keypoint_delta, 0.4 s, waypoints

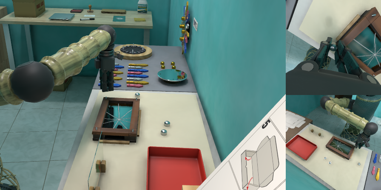R -141 590 1244, 0 100 0, 37 0 -93, 20. Base. Camera 694, 2 45 89, 100 -3 0

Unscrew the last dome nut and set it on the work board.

R501525570530499494470499506 B500500500
